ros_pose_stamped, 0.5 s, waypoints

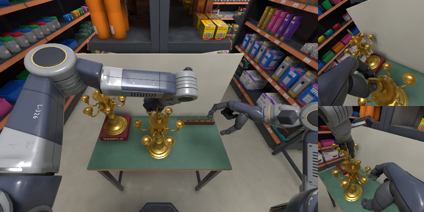R 382 -215 408, -6 53 -85, 90 39 18, 56, tips 15 12 124, 24 82 125, 7 83 126, -10 41 66, -21 39 60. L 483 3 378, 16 -8 -98, -50 -87 -1, 1, tips 16 -36 124, 24 -52 125, 7 -52 125, -10 -43 56, -22 -42 51. Base. Head 0 47. Camera 114 -2 790, 68 0 -73, 0 -100 0
right_pose: {position: {x: 0.3824, y: -0.2151, z: 0.4075}, orientation: {x: -0.506, y: -0.817, z: -0.217, w: 0.170}}
right_gripper: {position: 0.0558}
right_thumb: {thumb_x: 0.0150, thumb_y: 0.0115, thumb_z: 0.1240}
right_index: {index_x: 0.0238, index_y: 0.0821, index_z: 0.1252}
right_middle: {middle_x: 0.0066, middle_y: 0.0825, middle_z: 0.1256}
right_ring: {ring_x: -0.0103, ring_y: 0.0406, ring_z: 0.0659}
right_little: {little_x: -0.0212, little_y: 0.0388, little_z: 0.0597}
left_pose: {position: {x: 0.4829, y: 0.0032, z: 0.3776}, orientation: {x: 0.962, y: -0.256, z: 0.090, w: 0.019}}
left_gripper: {position: 0.0013}
left_thumb: {thumb_x: 0.0164, thumb_y: -0.0357, thumb_z: 0.1243}
left_index: {index_x: 0.0244, index_y: -0.0520, index_z: 0.1253}
left_middle: {middle_x: 0.0073, middle_y: -0.0518, middle_z: 0.1250}
left_ring: {ring_x: -0.0104, ring_y: -0.0432, ring_z: 0.0561}
left_little: {little_x: -0.0219, little_y: -0.0418, little_z: 0.0509}
base: {forward: 0.0000, left: 0.0000, turn_left: 0.000}
head: {pan: -0.001, tilt: 0.819}

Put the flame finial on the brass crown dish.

right_pose: {position: {x: 0.3823, y: -0.2146, z: 0.4076}, orientation: {x: -0.506, y: -0.817, z: -0.217, w: 0.170}}
right_gripper: {position: 0.0560}
right_index: {index_x: 0.0237, index_y: 0.0823, index_z: 0.1251}
right_ring: {ring_x: -0.0105, ring_y: 0.0407, ring_z: 0.0652}
right_little: {little_x: -0.0208, little_y: 0.0388, little_z: 0.0597}
left_pose: {position: {x: 0.4846, y: 0.0018, z: 0.3609}, orientation: {x: 0.962, y: -0.256, z: 0.091, w: 0.020}}
left_gripper: {position: 0.0000}
left_thumb: {thumb_x: 0.0185, thumb_y: -0.0490, thumb_z: 0.1201}
left_index: {index_x: 0.0223, index_y: -0.0449, index_z: 0.1225}
left_middle: {middle_x: 0.0060, middle_y: -0.0446, middle_z: 0.1213}
left_ring: {ring_x: -0.0107, ring_y: -0.0428, ring_z: 0.0557}
left_little: {little_x: -0.0215, little_y: -0.0417, little_z: 0.0508}
